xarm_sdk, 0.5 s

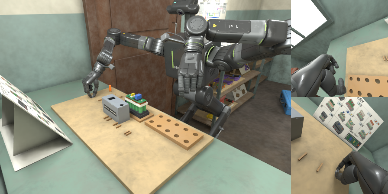R 547 -283 34, 5 0 -100, 100 0 5, 0, tips 15 36 124, 16 56 125, 6 43 68, -10 41 60, -21 40 54. L 483 284 210, 0 0 -100, -86 -50 0, 21, tips 16 -22 106, 17 -72 107, 6 -44 74, -10 -40 66, -21 -39 60. Base. Camera 952 608 468, -61 -67 -43, -74 68 -1
right.set_servo_cartesian([546.8, -283.1, 34.2, 177.2, -0.1, 89.9])
right.set_gripper_position(0)
right.move_thumb(15.0, 36.2, 124.2)
right.move_index(16.4, 56.0, 125.2)
right.move_middle(6.3, 43.5, 68.0)
right.move_ring(-10.0, 40.7, 60.2)
right.move_little(-21.3, 40.4, 54.2)
left.set_servo_cartesian([483.5, 283.7, 209.9, 179.7, 0.0, -59.7])
left.set_gripper_position(182)
left.move_thumb(16.3, -22.3, 106.0)
left.move_index(16.6, -72.0, 107.4)
left.move_middle(6.4, -43.9, 74.0)
left.move_ring(-9.6, -40.2, 65.9)
left.move_little(-21.4, -39.1, 59.8)
base.move(0.0, 0.0, 0.0)

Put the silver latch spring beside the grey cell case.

right.set_servo_cartesian([533.3, -240.4, 74.5, 177.0, -4.4, 89.9])
right.move_thumb(16.1, 45.6, 121.3)
right.move_index(17.4, 46.7, 122.5)
right.move_middle(6.4, 44.6, 63.7)
right.move_ring(-9.9, 42.2, 56.2)
right.move_little(-21.4, 41.9, 51.3)
left.set_servo_cartesian([483.2, 283.5, 210.1, 179.7, -0.1, -59.7])
left.set_gripper_position(183)
left.move_index(16.5, -72.0, 107.3)
left.move_middle(6.5, -43.9, 74.1)
left.move_ring(-9.7, -40.3, 65.7)
left.move_little(-20.7, -39.2, 59.2)
base.move(-0.1, 0.0, 0.0)
